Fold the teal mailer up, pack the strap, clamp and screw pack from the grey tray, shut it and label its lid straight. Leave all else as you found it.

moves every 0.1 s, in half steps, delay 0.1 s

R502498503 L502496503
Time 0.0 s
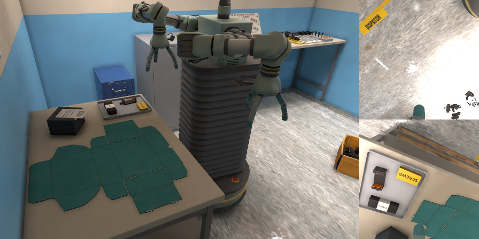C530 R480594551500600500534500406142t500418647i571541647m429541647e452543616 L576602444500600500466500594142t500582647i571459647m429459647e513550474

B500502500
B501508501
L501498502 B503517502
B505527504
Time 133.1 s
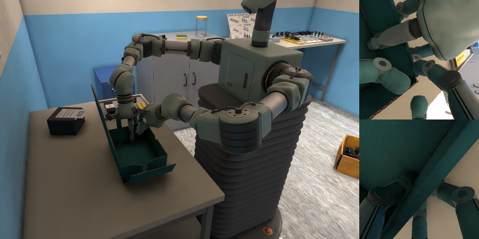C530 R455644465510597480457523588007t500486653i503507644m488508647e462568544 L467625466442557558459418540009t500500647i517490608m484491609e540576376

L501510502
L499514502
L499514502
L499512502
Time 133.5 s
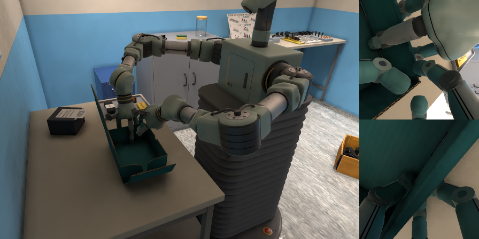C530 R455644465510597480457523588007t500486653i503507644m488508647e462568544 L467626467442557558459418540009t500500647i517490608m484491609e540577376

L499514502t500500499
L499516504
L499518504
L499516504t500497499
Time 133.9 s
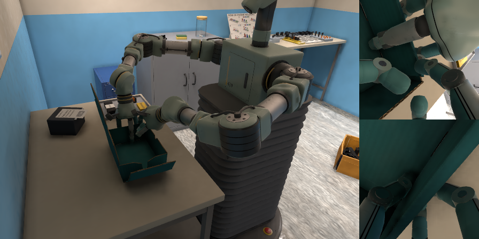C530 R455644465510597480457523588008t500487653i504507645m488508647e462569544 L467627467442557558460418540011t500503647i517490608m484491609e540579376

hold
hold
L498512499t500494497
Rm500498500 L501512498t500493497
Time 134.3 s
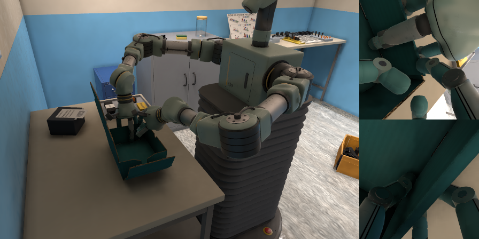C530 R455644465510597479457523588008t500487653i504508645m488508647e462569544 L467627467442556558461417540012t500504648i517490608m484491609e540579376

L501512496
L501514496t500492497
L501514496t500491496
Lt500491496
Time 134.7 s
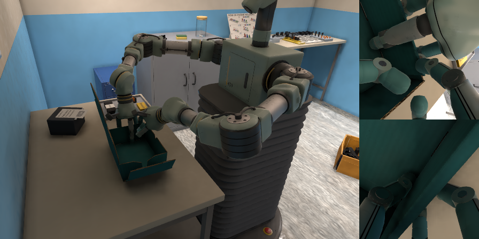C530 R455644465510597479457523588008t500487653i504507645m488508647e462569544 L467627467442556559461417540012t500504648i517490608m484491609e540579376

Lt500490495
Lt500490495
Lt500489495
Lt500489494
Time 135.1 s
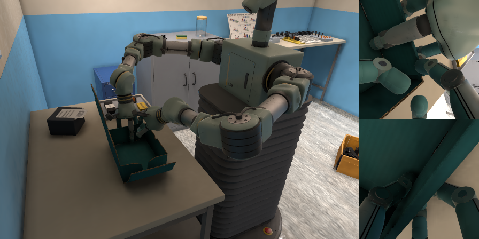C530 R455644465510597480457523588007t500487653i504507645m488508647e462569544 L467627466441556559461417540011t500503648i517490608m484491609e540579375

Rt500497500i504501500m496502500 Lt500489494
Rt500496500
Rt500496500i505500500 Lt500489494
Rt500496500i505500500m496502500
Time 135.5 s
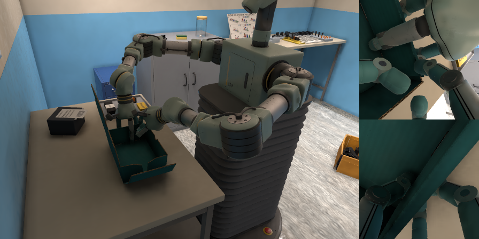C530 R455644465510597480457522588012t500485652i506508644m486509647e462569544 L467627466441556559461417540010t500501648i517490608m484491609e540579375

R501502502t500498499i505500500 Lt500489493
Rt500501499i504501500
Rt500504499i503503500m497502501 Lt500488493
Rt500505501i503504500m496503502
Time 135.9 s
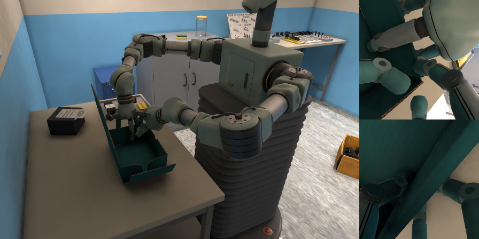C530 R455644465510597480457522588017t500482652i511508644m484510647e462569544 L467627466441556559461417540010t500501647i517490608m484491609e540579375

Rt500505500i504504500
Rt500505500i504503501
Rt500507498
Rt500507498i501501501m499500502 Lt500488493
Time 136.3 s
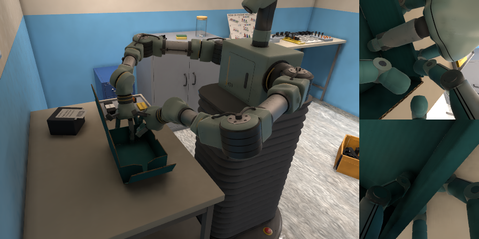C530 R455644465510597480457523587021t500485653i515513645m482512648e462569544 L467627466441556559461417540010t500501647i517490608m484491609e540579375

Rt500507497m500499501
Rt500502498m501499500 Lt500487493
Rt500496500m501499500
Rt500496500m501499499
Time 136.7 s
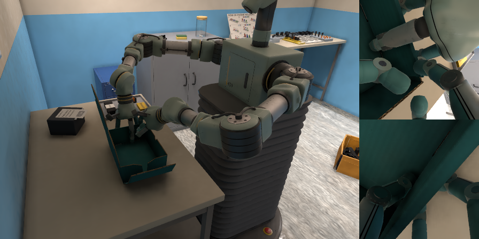C530 R455644465510597480457522588019t500487652i515513645m483510648e462569544 L467627466441556559461417540010t500501647i517490608m484491609e540579375

Rt500496499m500500499
Rt500496499m500501499
Rt500495500m498503500 Lt500488492
Rt500495501m498504501
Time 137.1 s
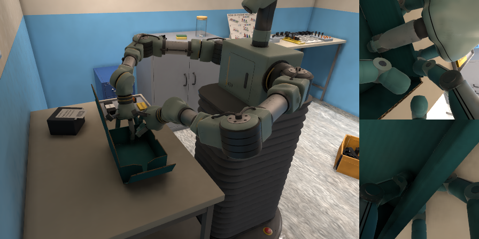C530 R455644465510597480457522588022t500481651i515513645m484509646e462569544 L467627466441556559461417540009t500500647i517490608m484491609e540579375

Rt500499501m497505502
Rm497505502
Rt500502500m498505502
Rm498504502
Rm499503502
Rm499502502
Rm498502502
hold
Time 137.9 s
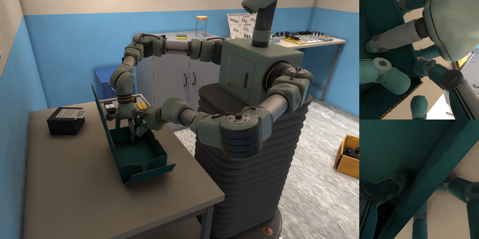C530 R455644466510598480457522588024t500480652i515513645m484511647e462569544 L467627466441556559461417540009t500500647i517490608m484491609e540579375

Rm496502501
L502514499t500487493
Rm495502501 L502508501
Rm495502501 L502504501
Rm495502502 L502502501
Rm495502502 L502500501t500489493
Rm496502502 L504500499
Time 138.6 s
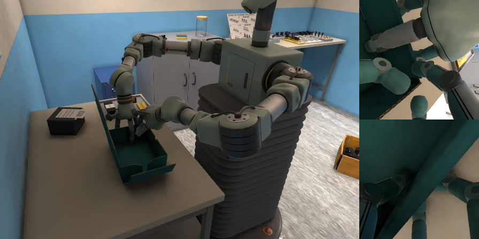C530 R455644466510598480457522588024t500480652i515513645m483510647e462569544 L467627467442556558461417540011t500498646i517490608m484491609e540578376

Rm498503502 L504500499t500491494
Rm499503502 L504500499t500493495
Rm500503502 L504500499
Rt500501500 L504500499t500495496
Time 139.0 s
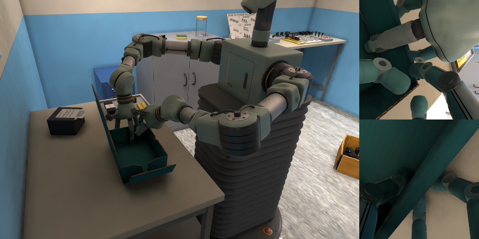C530 R455644466510598480457522588024t500480652i515513645m483510647e462569544 L467626467442557558460418540013t500495644i517490608m484491609e540578376

Rt500502500m499503501 L504502499t500496497
Rt500503500 L504506499t500497498
Rt500504499m498503501 L502510499t500498499
Rt500505499 L502514499t500499499
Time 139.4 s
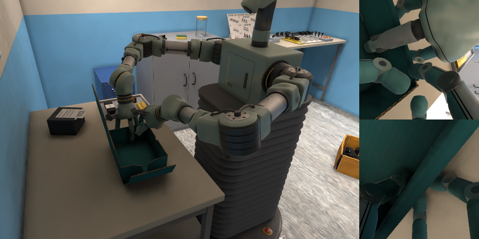C530 R455644466510598480457522588024t500479653i515513645m484511648e462569544 L467626467442557558460418540013t500494643i517490608m484491609e540578376

Rm497503501 L502516499t500500499
Rt500502499 L502518501t500501500
Rt500500498m496501500 L500518500t500499500
Rt500498499m495500500
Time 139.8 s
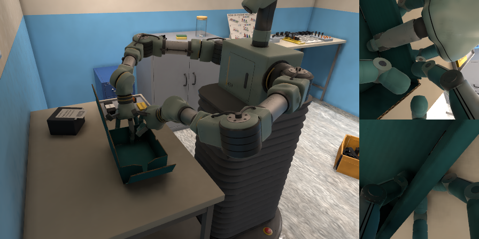C530 R455644465510598480457522588023t500482652i515513645m484512647e462569544 L467627466442557558460418540011t500498645i517490608m484491609e540579376

Rt500496500 Lt500496499
Rt500496501m496499502
Rt500496502m500498501
Rt500500502m504498501 Lt500493497
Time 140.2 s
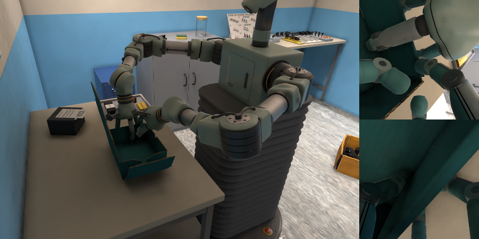C530 R455644466510597480457522588026t500480651i515513645m480511647e462569544 L467627467442556559460417540011t500502648i517490608m484491609e540579376

Rt500502502m506499500
Rt500503501m505500500 L499512498t500492496
Rt500503500m501501500
Rt500503498m498501500 L501514496
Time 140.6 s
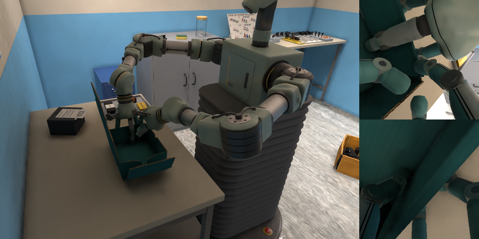C530 R455644465510597480457523588022t500480653i515513645m485509648e462569544 L467627467442556559461417540010t500502648i517490608m484491609e540579375

Rt500502497 L501514496t500492496
Rt500500497 L501514496
Rt500501496m498501500
Rt500501498m496503500
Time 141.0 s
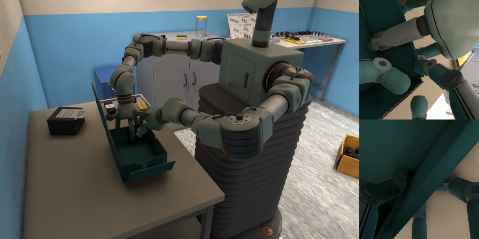C530 R455644465510597480457523588022t500481652i515513645m484510647e462569544 L467627466442556559461417540010t500501647i517490608m484491609e541579375

Rt500501500m495504501 Lt500491495
Rt500501503m494505502
Rt500507502m494505503
Rt500518495i494492501m507497501 Lt500491495
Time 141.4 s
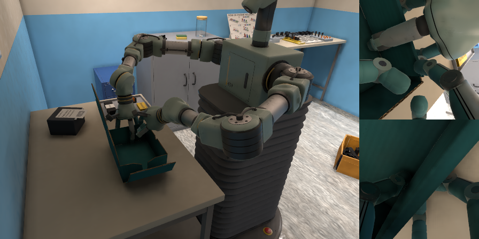C530 R455644465510598480457522588024t500480651i515513645m483510646e462569544 L468627466442556559461417540010t500501647i517490608m484491609e541579375

Rt500531483m508495500
Rt500527484i494493500m507495500 Lt500491495
Rt500521487i494492500m499501502
Ri496489500m498501502 Lt500489494
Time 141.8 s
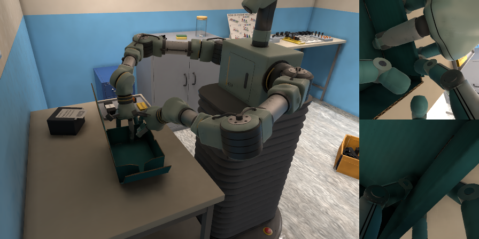C530 R455644465510598480457522588012t500490649i512511647m486509648e462569544 L467627466442556559461417540011t500502648i517490608m484491609e541579375

Ri498486500m497502502
Rt500521487i499483499 Lt500489493
Ri498482498m497502502 Lt500488493
Rt500522487m497503502
Lt500488493
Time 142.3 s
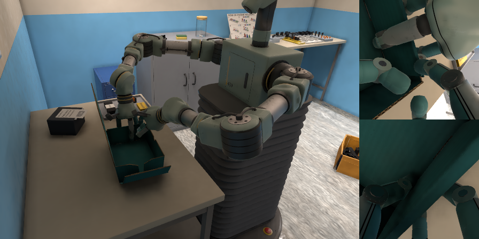C530 R455644465509598480457522588012t500489649i510510650m485510649e462568544 L467627466442556559461417540010t500502647i517490608m484491609e541579375

hold
Lt500487492
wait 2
L501516496t500487492
L501520496t500486492
L501524496
L503528497
L501530496497498495500t500485491
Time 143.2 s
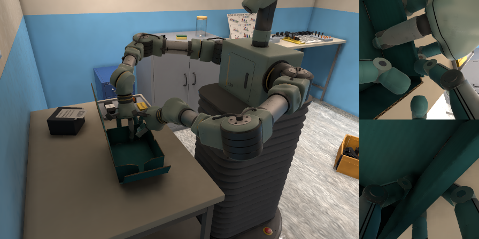C530 R455644465509598481457521588012t500489649i510510650m485510650e462568544 L467627466441556559462417540010t500502648i517490608m484491609e541580375

L501534496
R503506503499498498500 Lt500484490
Lt500483489
hold
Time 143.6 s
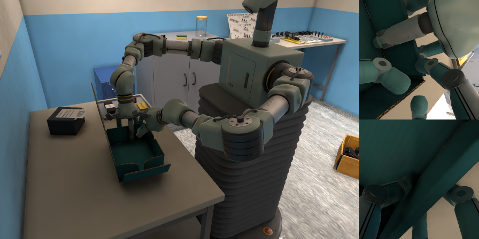C530 R455644465509598480457521588012t500489649i510510650m485510650e462568544 L468628466441555559462416540012t500504649i517490608m484491609e541581375

Lt500480488
hold
Lt500479487
Rt500497500i508505501m494503500
Rt500495500i508504500m491505500 Lt500478486
Rt500494499i508504499m490506500 Lt500477486
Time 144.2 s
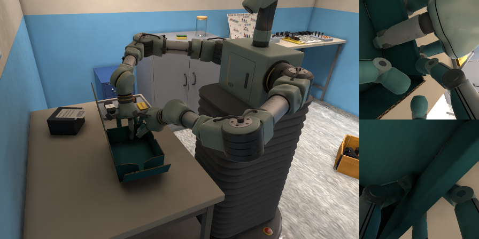C530 R455644465509598480457521588013t500489649i510510650m485510650e462568544 L468628466441555559463416540012t500504648i517490608m484491609e541581375

Ri511506501m489507501 Lt500478486
Rt500501500i511506503m491506503 Lt500478485
Rt500503501i507504504m497503503 Lt500478485
hold
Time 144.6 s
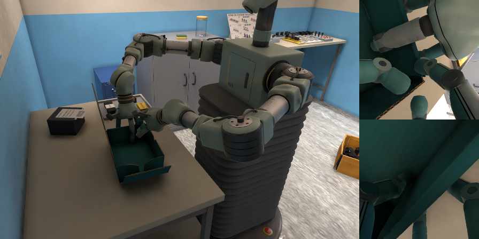C530 R455644465510598480457522587027t500483649i517513649m478514648e462569544 L467628466441555559463416540011t500502648i517490608m484491609e541581375

Lt500477485
Rt500502500i495498501m506497500
Ri492497500m509495499
Ri491497500m510495499 Lt500478485
